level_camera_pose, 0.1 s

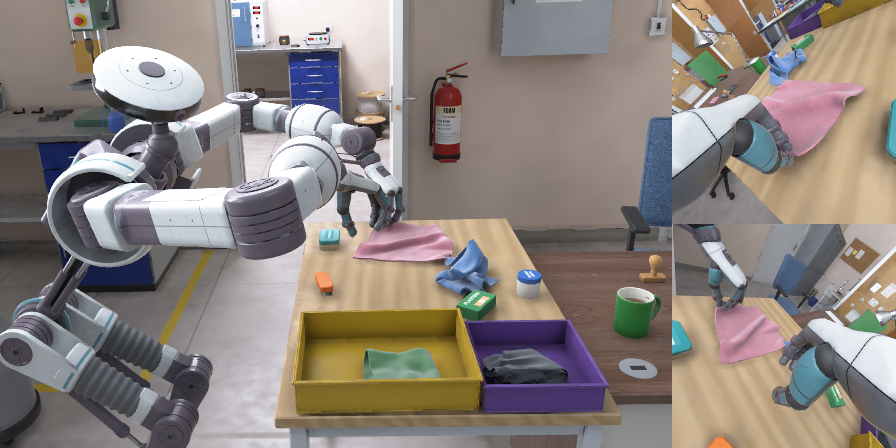R 49 609 1520, 9 99 4, 88 -10 46, 42, tips 21 27 153, 30 89 155, 6 89 154. L 125 717 1831, 2 100 -2, -72 3 70, 0, tips 21 -45 154, 30 -65 155, 6 -64 154. Base. Camera 757, -1 37 93, 100 3 0
R512652630509599504588490546042t500500500i500500500m500500500 L531679708502600498428503570000t500500500i500500500m500500500 B500500500

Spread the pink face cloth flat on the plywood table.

R512653631508600504588491546042 L531679708502600498428503569000t503468487i499520491m501508496
